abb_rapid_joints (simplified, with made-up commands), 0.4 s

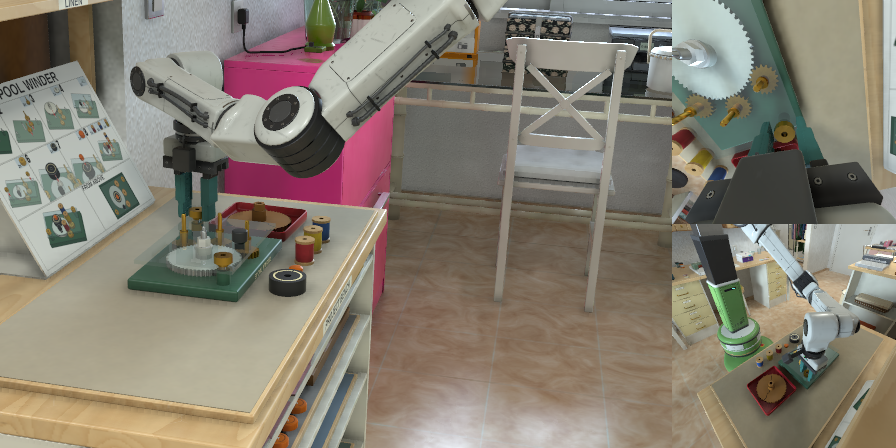R joints -34 44 72 84 -43 -98 -118, 804 -118 72, -1 0 -100, 98 -19 -1, 34. Torso joints 512. Base. Camera 281 1294 554, 19 -93 -32, -98 -21 3
MoveAbsJ [-33.9,44.4,71.7,84.1,-42.5,-98.5,-117.9], v10, fine, tool0;
g_MoveTo 34.1;
Set_torso [512.1];
Set_base [0.0,0.0,0.0];

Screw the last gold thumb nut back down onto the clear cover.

MoveAbsJ [-34.0,44.3,71.7,84.2,-42.5,-98.5,-117.9], v10, fine, tool0;
g_MoveTo 0.1;
Set_base [-0.1,0.0,0.0];
